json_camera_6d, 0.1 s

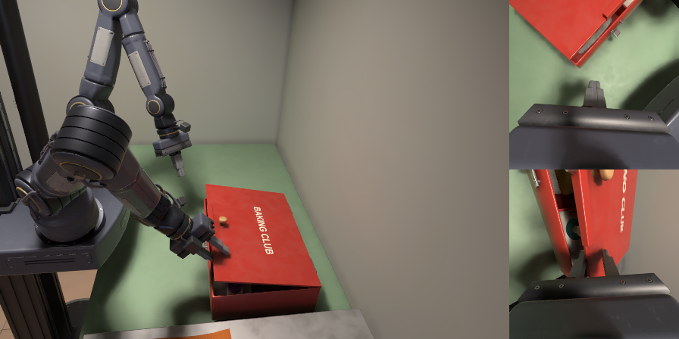R -92 218 937, 64 59 49, 75 -62 -23, 30. L -239 10 1180, 23 94 24, -67 34 -66, 0. Base. Camera 815, 7 -86 -51
{"right": {"position": [-0.092, 0.218, 0.937], "rotation": [-0.170, -0.516, 0.840, 0.749, -0.621, -0.231], "gripper": 0.030}, "left": {"position": [-0.239, 0.010, 1.180], "rotation": [0.706, 0.007, -0.709, -0.669, 0.337, -0.663], "gripper": 0.000}, "base": [0.000, 0.000, 0.000]}

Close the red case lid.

{"right": {"position": [-0.096, 0.223, 0.940], "rotation": [-0.170, -0.515, 0.840, 0.748, -0.622, -0.230], "gripper": 0.029}, "left": {"position": [-0.239, 0.011, 1.180], "rotation": [0.706, 0.006, -0.709, -0.669, 0.337, -0.663], "gripper": 0.000}, "base": [0.000, 0.000, 0.000]}
